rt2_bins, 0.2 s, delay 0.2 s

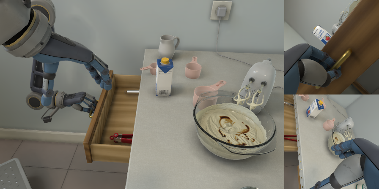R 440 -462 1003, 0 0 -100, 100 0 0, 81, tips 13 -10 103, 18 89 104, 3 90 105, -11 90 102. L 609 -136 651, 58 -51 -64, -48 42 -77, 0, tips 13 -37 102, 18 -42 103, 3 -41 102, -10 -44 101. Camera 325 -795 1237, 50 63 -59, 79 -61 1

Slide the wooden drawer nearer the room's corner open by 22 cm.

0 128 128 128 128 128 128 0 128 128 128 128 128 128 128 128 128 128 128 128 122 134 128 129 130 128 255 128 128 128 128 128 128 128 128 128 128 128 128
